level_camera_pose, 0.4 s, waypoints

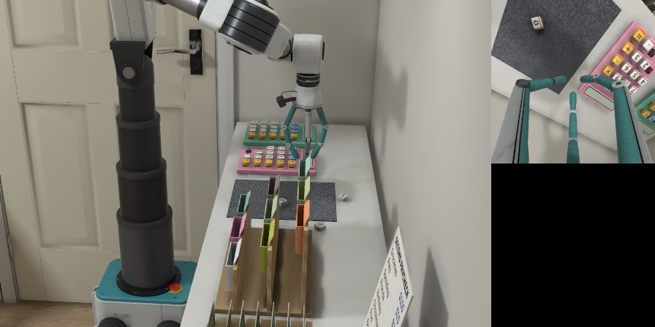R 156 774 1758, 0 100 1, -1 -1 100, 34, tips 0 -24 199, 20 12 200, -20 12 199. Base. Camera 853, 0 41 91, 100 0 0
R539694690500600501499499600034t500500500i500500500m500500500 B500500500

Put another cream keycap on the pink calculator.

R560701666500600500542500591034t500499501m500501500
